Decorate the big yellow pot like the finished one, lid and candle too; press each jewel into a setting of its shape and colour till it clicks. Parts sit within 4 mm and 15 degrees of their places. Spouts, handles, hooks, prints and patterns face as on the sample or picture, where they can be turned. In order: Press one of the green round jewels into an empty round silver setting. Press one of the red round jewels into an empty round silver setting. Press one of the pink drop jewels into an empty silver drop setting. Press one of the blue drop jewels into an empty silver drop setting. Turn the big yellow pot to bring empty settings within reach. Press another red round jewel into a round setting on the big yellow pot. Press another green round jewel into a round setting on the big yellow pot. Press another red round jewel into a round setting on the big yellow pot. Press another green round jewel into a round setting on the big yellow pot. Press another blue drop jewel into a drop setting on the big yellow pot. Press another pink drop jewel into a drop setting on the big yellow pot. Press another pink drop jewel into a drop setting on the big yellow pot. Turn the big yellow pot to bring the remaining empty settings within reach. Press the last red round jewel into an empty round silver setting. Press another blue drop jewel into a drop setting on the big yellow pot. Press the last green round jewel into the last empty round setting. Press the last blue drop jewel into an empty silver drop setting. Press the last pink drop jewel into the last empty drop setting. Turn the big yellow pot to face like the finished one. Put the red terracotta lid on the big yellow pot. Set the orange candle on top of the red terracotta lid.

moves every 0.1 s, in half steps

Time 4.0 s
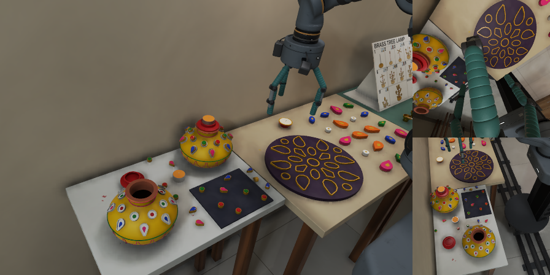C536 R568611445500600500582500557128e602520400

hold
B500504500
B500514500
B500528500
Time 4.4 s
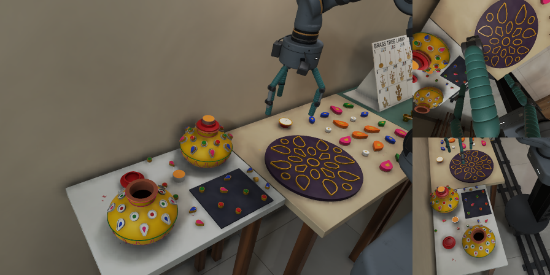C536 R567611444500600499582501557128e600520399

B500541500
B500551500
B500558500
B500561500
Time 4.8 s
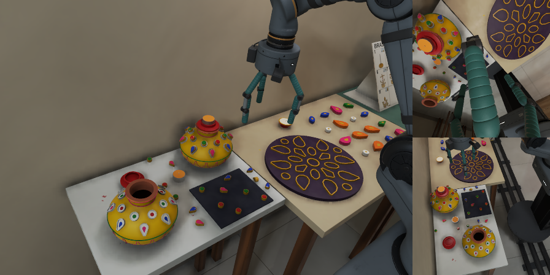C536 R547611430500600500582500557128e583520387

B501561500
B501557500
B500551500
B500542500
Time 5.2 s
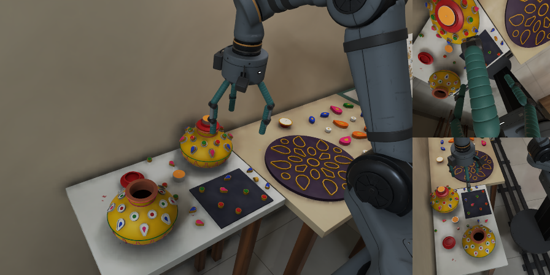C536 R528611418500600500582500557128e562520373

B500530500
B500517500
hold
hold
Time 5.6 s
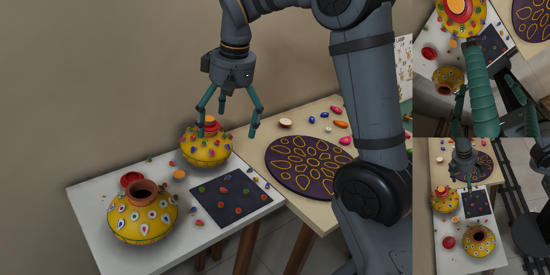C536 R521611413500600500582500557128e555520368

hold
hold
hold
hold
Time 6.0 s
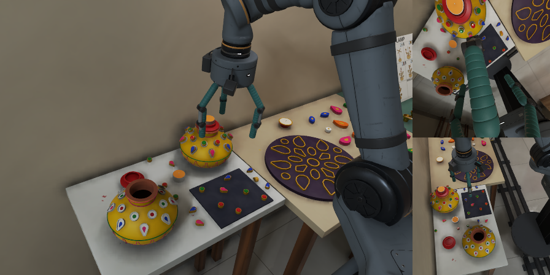C536 R521611413500600500582500557128e555520368

hold
hold
R500508500e500508500
R500524500e500524500
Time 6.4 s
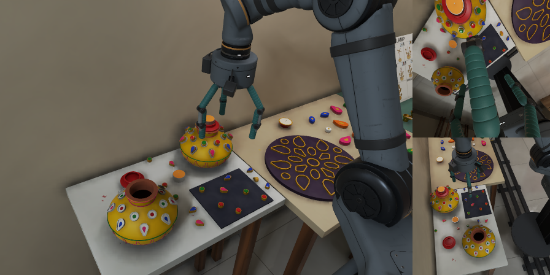C536 R521613413500600500582500557128e555521368

R500540500e500538500
R500548500e499544502
R500548500e499544502
R500540500e501542498
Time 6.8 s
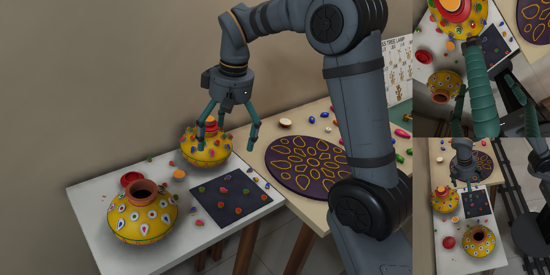C536 R521623413500600500582500557128e555530369

R500524500e502532496
hold
hold
hold
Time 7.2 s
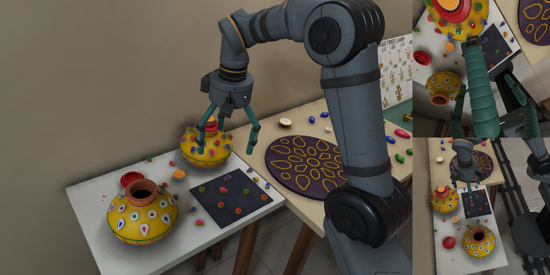C536 R521625413500600500582500557128e555534368

hold
hold
R493500497500500500460
R484508496500500500460
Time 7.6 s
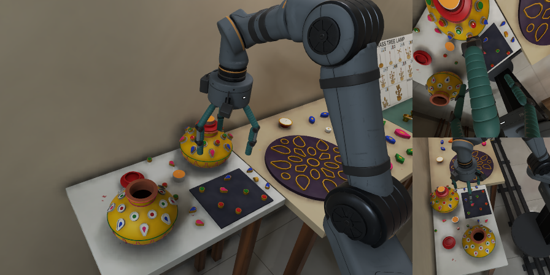C536 R521625413500600500582500557127e555534368

R474542494500500500460
R469576492500500500460
R469594492500500500460
R471598492502500501460
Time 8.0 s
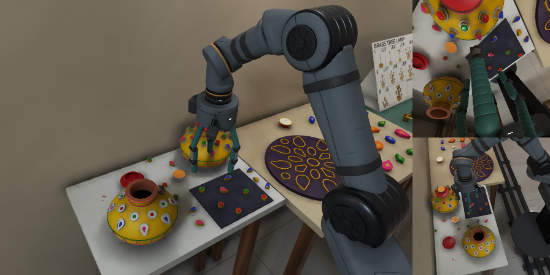C536 R514641411501600499583500556091e548538372

R477588493502500501460
R483574495502500501460
R488558497499500502460
R493542497499500502461
